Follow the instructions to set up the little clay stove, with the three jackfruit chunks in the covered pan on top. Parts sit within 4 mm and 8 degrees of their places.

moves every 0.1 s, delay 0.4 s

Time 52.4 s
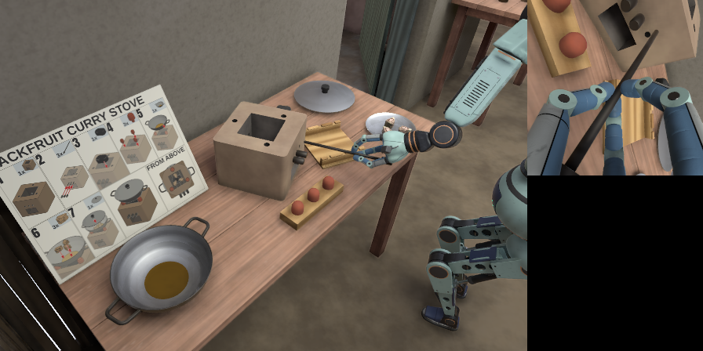C543 R570697481420552529505457590006t500491646i514508645m492502646e670596485

hold
hold
hold
R500501501
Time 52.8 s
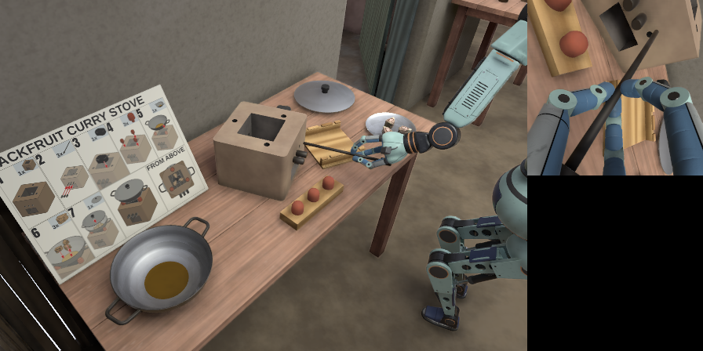C543 R570699481419551527503457590006t500491646i514508645m492502646e668597485

R499503501
R499504501
R499504501
R499505502
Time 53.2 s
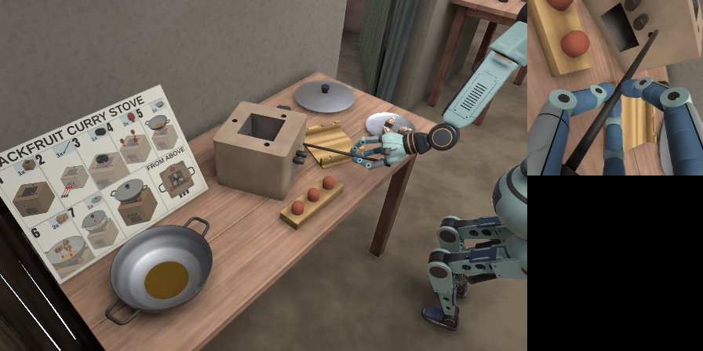C543 R570699481418551527503457590006t500491646i514508645m492502646e668597485

R499505502500501500500
R498503502
R497502502
R496502503
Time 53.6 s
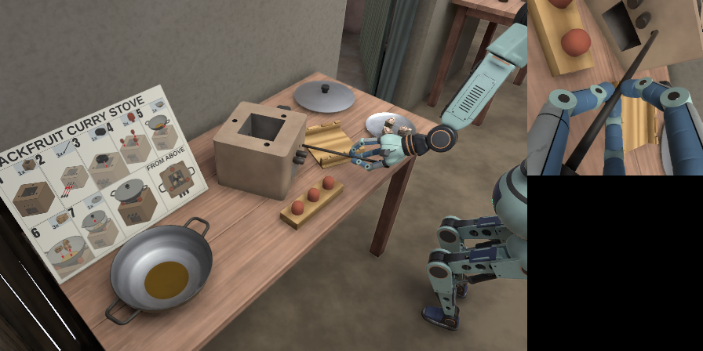C543 R569701482418551527503457590006t500491646i514508645m492502646e666598485

R496502503
R496501502
R496500502
R496500502
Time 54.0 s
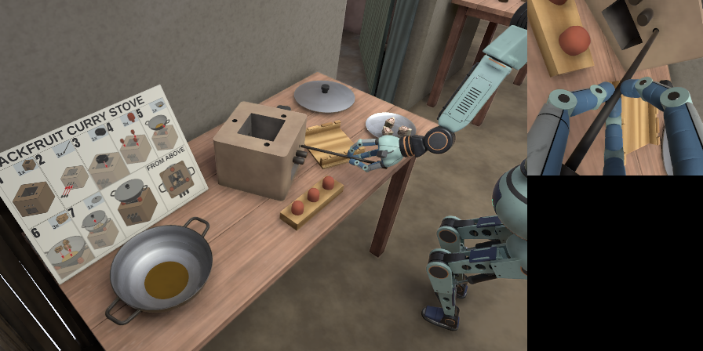C543 R568703483418551528504457590006t500491646i514508645m492502646e664599485

R495500502
R496499501
hold
hold
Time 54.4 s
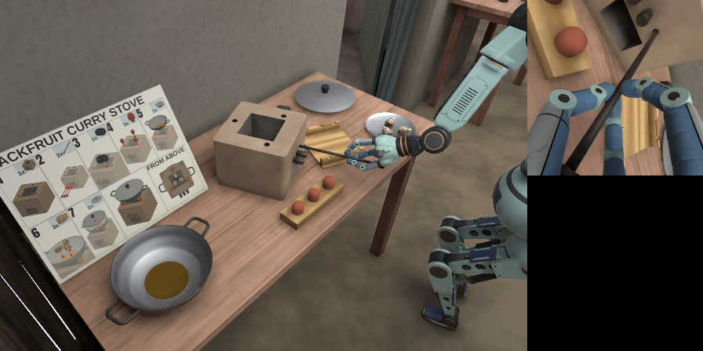C543 R566703484418551528504457590006t500491646i514508645m492502646e663600485

hold
R491500504
R480500507t499508495i498497499m510495494
R473500510
R470500511
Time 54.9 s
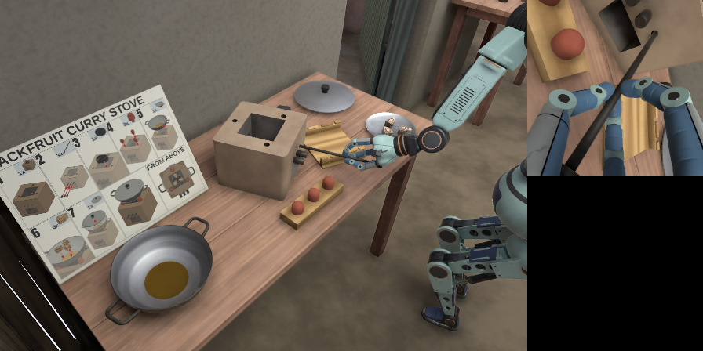C543 R565703484418551528504457590006t500491646i514508645m492502646e663600485

R469500511
R469500511
R469500512
R470499511
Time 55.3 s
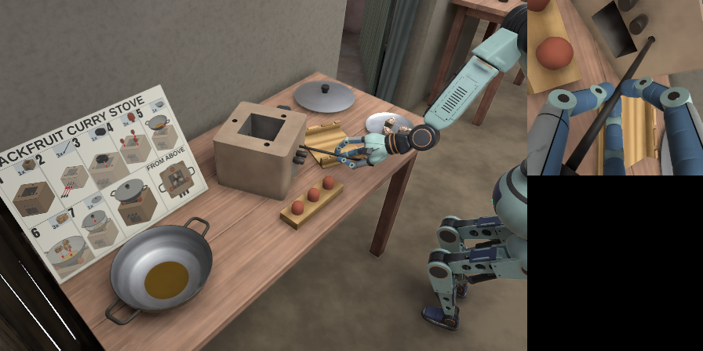C543 R557703487418551528504457590006t500491646i514508645m492502646e660603486

R474499509
R481500507
R490500503
R497500501
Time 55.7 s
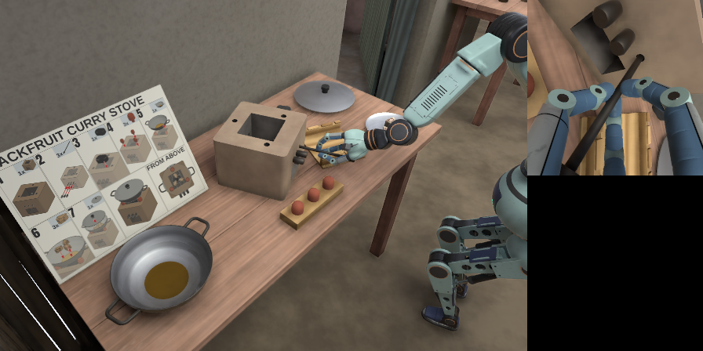C543 R542703493419551528504457590006t500491646i514507645m493503646e652610488

hold
hold
Rt499504498i499499500m505497497
Rt500499500i499500500m500500501
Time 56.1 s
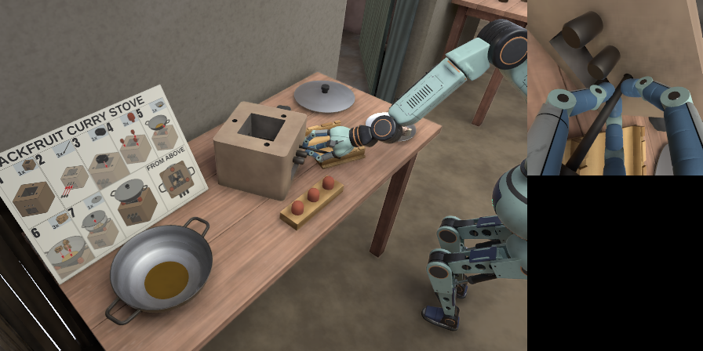C543 R535703495418551528504457590006t500491646i514508645m493503646e649613489

Rt500498500i502501500m498501500
Rt500496500i504502500m496502500
Rt500490500i509505500m489507499
Rt500489500i508505501m489508500
Rt500492500i503502501m492506500
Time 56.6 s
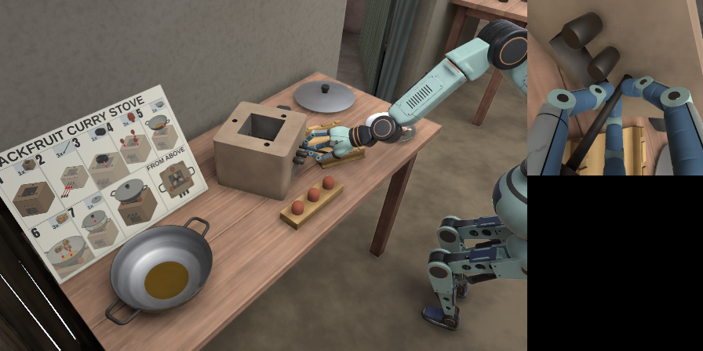C543 R535703495418551528504457590008t500489646i514508645m492503647e649613489

Ri498500501m497503501
R504500499t500495501i501501501m496503501
R511500496
R518500493501500500500m497502500
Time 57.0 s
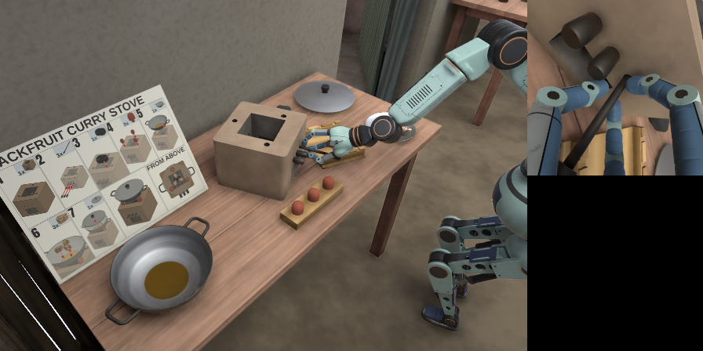C543 R535703495418551528504457590028t500479646i522512646m482509646e649613489

R523501491502499501500t500499500
R524502491505499503500
R522503492509499506500
R519503493512498508500
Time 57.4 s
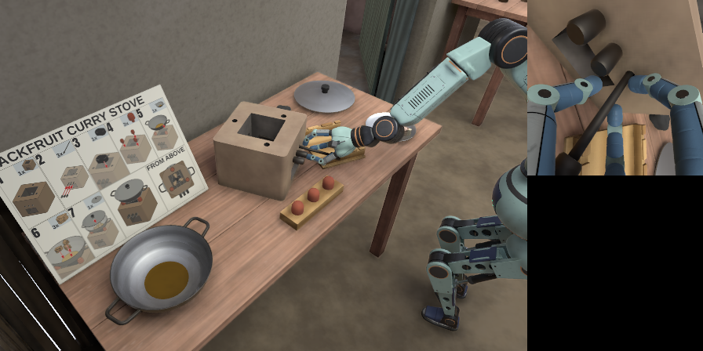C543 R538703494418551528504457590035t500474647i522513647m478512647e651611488

R517503493514497509500
R517503493513497509500
R516502493512497509500
R514502494510498507500
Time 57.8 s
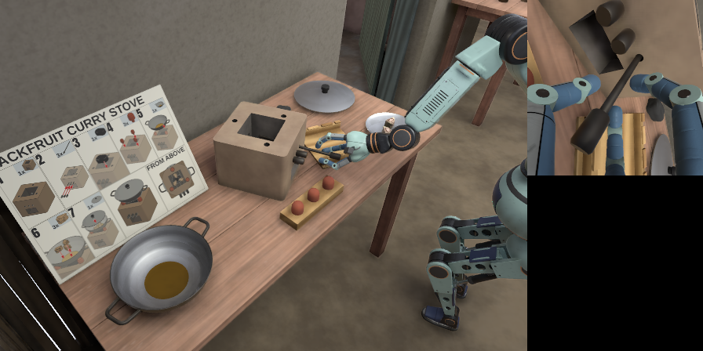C543 R547704491416544530505450587037t500474647i523513647m477513647e653609486

R510502496508499505500
R505501498505499503500
R502501499
hold
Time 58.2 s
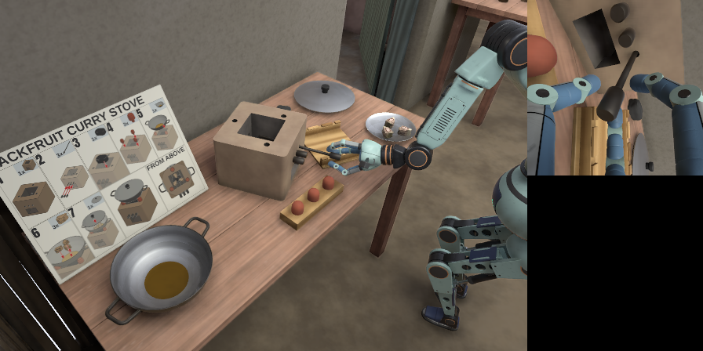C543 R555704487409524533509434575037t500474647i523513647m477513647e650613482

Rt500505500i495497500m504498500
hold
Rt500505500i495497500m504498500
Rt500505500i495497500m504498500
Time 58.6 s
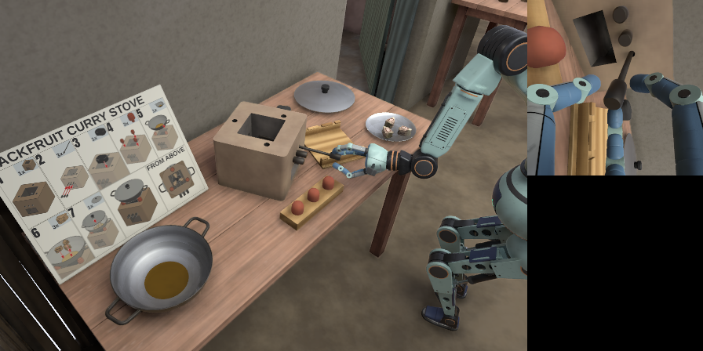C543 R557705487407519533511430571037t500474647i523513647m477513647e649614482

Rt500505500i495497500m504498500
Rt500505500i495497500m504497500
Rt500505500i495497500m504497500
Rt500505500i499499500m502499500
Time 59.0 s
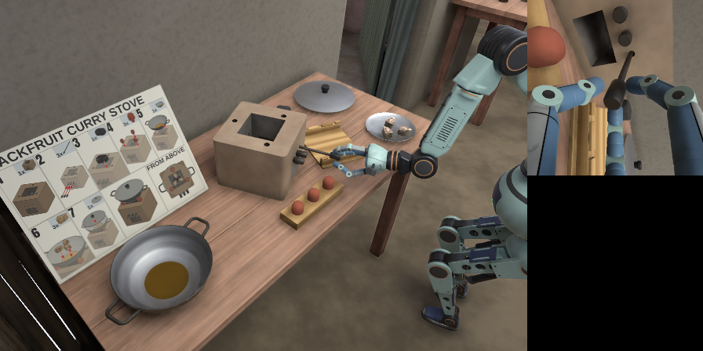C543 R557705487408519533511431571026t500480647i518510647m481511647e649614482

Rt500508496i489494494m510495495
Rt500515491i479488486m520489487
Rt500521487i472484479m528484480
Rt500520488m526485481
Ri474486481
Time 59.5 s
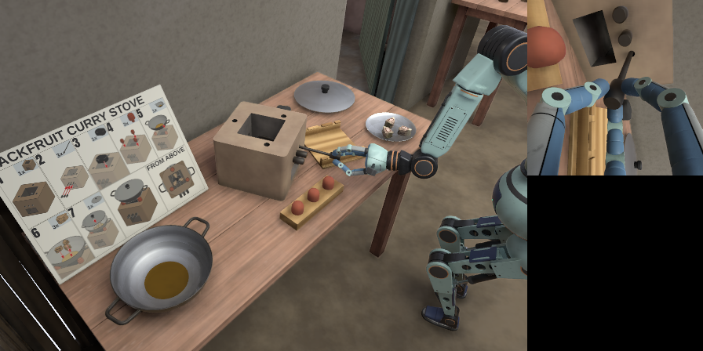C543 R557705487408519533511431571017t500485647i514508648m484509647e649614482

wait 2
R494499503
R487497505
R486497505
R488497505
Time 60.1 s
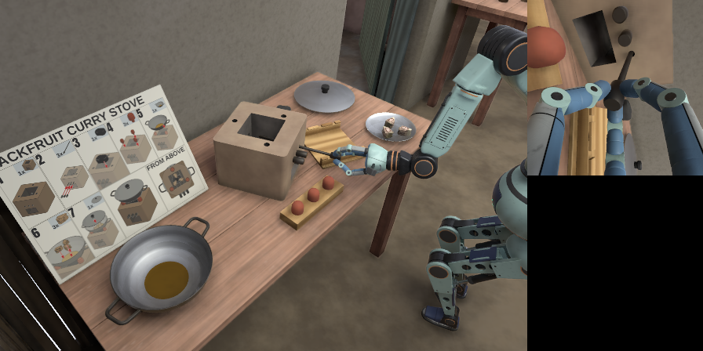C543 R557704487407519533511431571014t500486646i513507646m485508646e649614482

R493498503
hold
hold
hold
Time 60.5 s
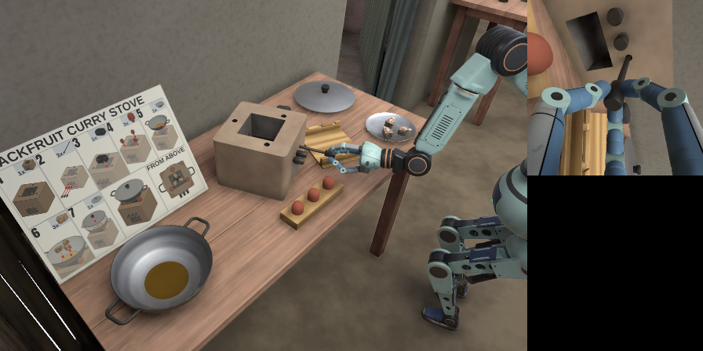C543 R552703489408519533511431571014t500486646i513507646m485508646e648615483

R498499500
R496498501
R495498501
R495499501
R495499501
